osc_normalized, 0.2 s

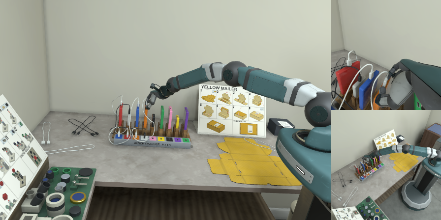R 586 -646 170, 49 0 -87, 9 -99 5, 14, tips 19 26 107, 18 65 108, 6 44 64. Base. Camera 616 741 707, -9 -93 -37, -99 6 10

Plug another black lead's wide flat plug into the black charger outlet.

[-0.003, 0.001, 0.009, 0.000, 0.000, 0.000, 0.67, -0.002, 0.026, -0.002, -0.001, -0.007, 0.000, 0.000, -0.002, 0.021, 0.000, 0.000, 0.000]
